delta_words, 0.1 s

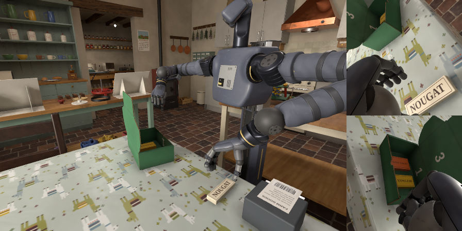R -69 267 964, 0 100 0, -18 0 -98, 0, tips 21 44 80, 18 47 124, 6 43 75, -10 40 66, -22 39 60. L 162 353 493, -15 98 -15, 70 0 -72, 63, tips 15 -8 124, 21 -86 125, 4 -86 126, -13 -87 122, -27 -88 109. Base. Camera 433, 0 30 95, 100 1 0

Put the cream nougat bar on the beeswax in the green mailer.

R right 0t500500500i500500500m501500500r500500500l501500501 L left 1 down 5 tipaway 0 close 1t500499500i500500500m500500500r500500500l500499500 B500500500
